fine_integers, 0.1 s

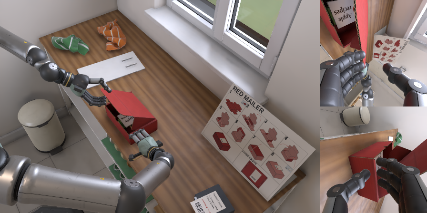R 578 -151 101, 13 90 -43, 6 42 90, 11, tips 0 -15 145, 23 14 147, 0 14 147, -23 14 147. L 554 14 268, 60 -59 -53, 61 -8 79, 33, tips 0 26 145, 23 -24 146, 0 -25 146, -23 -25 147. Base. Camera 162 -759 1176, 44 48 -76, 74 -67 0
57799,-15073,10081,1834,25850,16396,1105,0,-1519,14475,2303,1382,14668,0,1356,14685,-2303,1370,14676,55424,1428,26801,17844,11838,2435,3341,0,2636,14462,2303,-2378,14613,0,-2474,14607,-2303,-2464,14702,0,0,0

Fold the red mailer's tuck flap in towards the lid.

57912,-14184,9704,1689,25844,16484,1131,0,-1565,14517,2303,1449,14682,0,1380,14725,-2303,1358,14680,54281,1450,24090,17364,11425,3144,3069,0,2385,14462,2303,-2130,14614,0,-2279,14605,-2303,-2015,14602,-1,-14,2
